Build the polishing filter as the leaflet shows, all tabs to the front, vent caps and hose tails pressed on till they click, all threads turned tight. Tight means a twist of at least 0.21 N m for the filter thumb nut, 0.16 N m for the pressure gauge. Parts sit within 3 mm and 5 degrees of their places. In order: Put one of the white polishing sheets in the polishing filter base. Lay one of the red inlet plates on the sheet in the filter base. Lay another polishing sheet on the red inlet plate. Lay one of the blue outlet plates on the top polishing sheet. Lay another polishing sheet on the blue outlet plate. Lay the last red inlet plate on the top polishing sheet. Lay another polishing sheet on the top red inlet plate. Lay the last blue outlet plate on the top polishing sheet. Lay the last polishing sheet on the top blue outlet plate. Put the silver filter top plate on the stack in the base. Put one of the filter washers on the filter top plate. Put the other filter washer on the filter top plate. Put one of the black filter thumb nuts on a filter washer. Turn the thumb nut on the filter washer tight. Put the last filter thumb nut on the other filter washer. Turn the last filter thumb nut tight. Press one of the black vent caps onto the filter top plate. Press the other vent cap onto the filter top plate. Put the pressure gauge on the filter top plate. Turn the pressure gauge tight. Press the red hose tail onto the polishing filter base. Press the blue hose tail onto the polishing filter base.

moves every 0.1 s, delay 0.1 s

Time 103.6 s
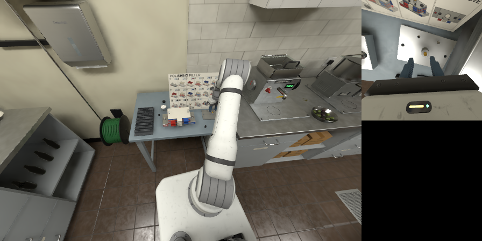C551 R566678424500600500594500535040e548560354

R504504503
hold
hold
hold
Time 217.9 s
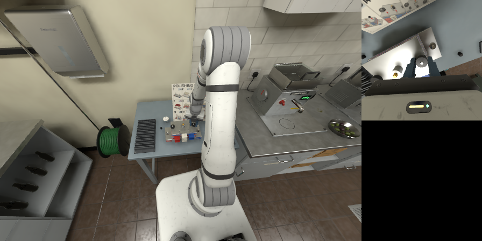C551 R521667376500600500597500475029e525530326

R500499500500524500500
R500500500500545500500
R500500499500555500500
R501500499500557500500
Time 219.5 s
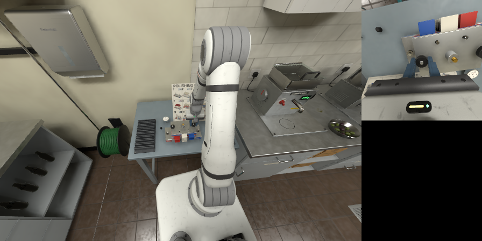C551 R521667376500600500402500519029e524530326

R500500499500535500500
R501500500500513500500
R501500500500503500500
hold
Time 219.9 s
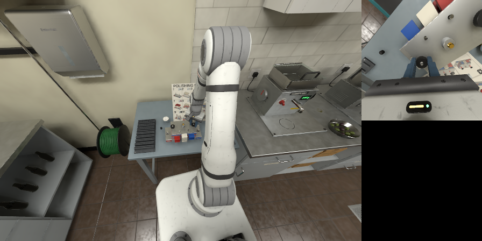C551 R521667376500600500412500548027e525530326

R501500500500504500500
R501500500500521500500
R501500500500540499500
R501500500500549499500
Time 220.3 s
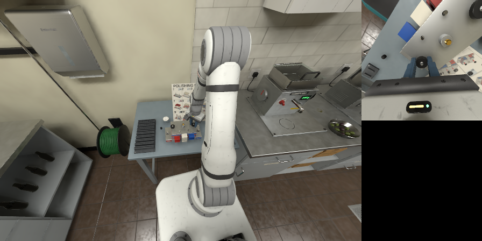C551 R521667376500600500423500564027e525530326

R501500500500551500500
R501500500500552500500
R501499499499552500500
R501499499499552499500
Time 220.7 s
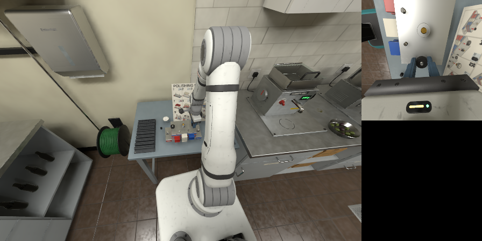C551 R521667376499600500486500599027e525530326

R502499499499549499500
R501499499500532500500
R501499498500514500500
hold
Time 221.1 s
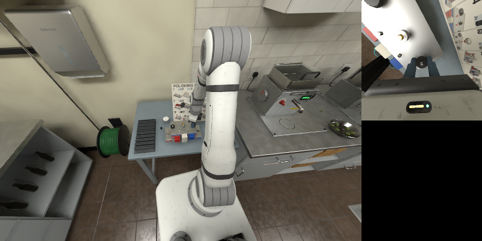C551 R521667376499600500539500592027e525530326

hold
R501499498499523499500
R501499498499541499500
R501499498500532500500
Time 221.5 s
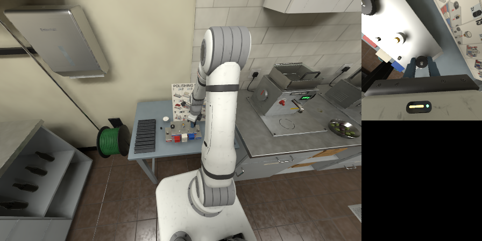C551 R521667376500600500563500578030e524530326

R500500499500514500500
hold
R500500499
R500500499500501500510
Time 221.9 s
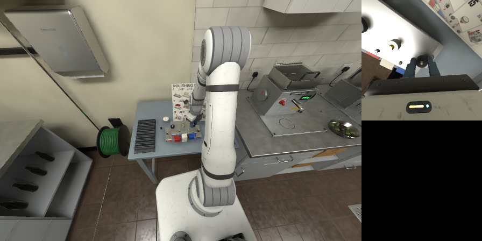C551 R522667376500600500571500570029e525530326

R500500499500501500509
hold
hold
hold
hold
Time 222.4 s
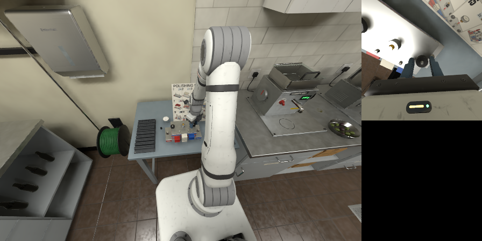C551 R522667376500600500572500570038e525530326

R500484500
R504472498500501500486
R524480486500507500500
R545499475500513500500
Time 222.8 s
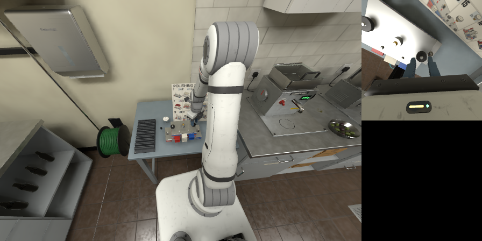C551 R523660376500600501573500568025e525527321

R553520473500515500500
R550534475500515500500
R546542476499516500500
R542544478500516500500
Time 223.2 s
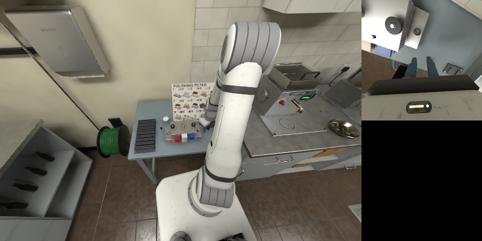C551 R547672363499600500588501548024e539529323

R531538482500513499500
R519528488500508499500
R509515494500504499500
hold
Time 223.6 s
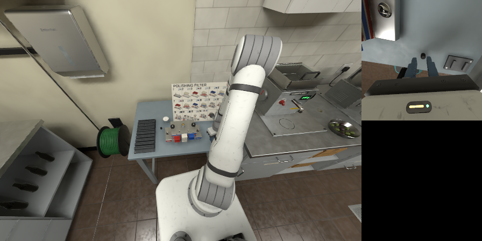C551 R556684358499600500593501536024e547536331

hold
hold
R501508500
R502516500
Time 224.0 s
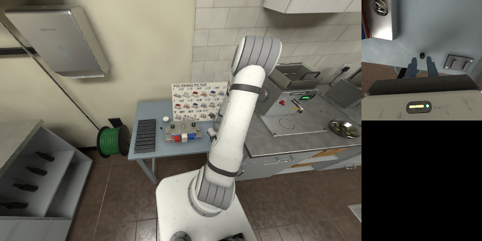C551 R556684358500600500594500535024e548537332

R501519500
R500517500
R500510500
hold
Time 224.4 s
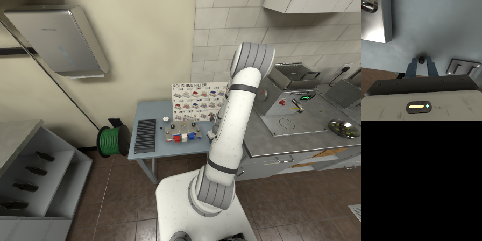C551 R557692358500600500594500535024e550543338

R500500500
R500500499500500500476
hold
hold
hold
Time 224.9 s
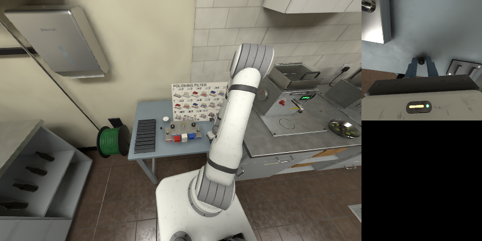C551 R557692358500600500594500535015e550543338

hold
hold
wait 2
R500487500
R497475501500499500500
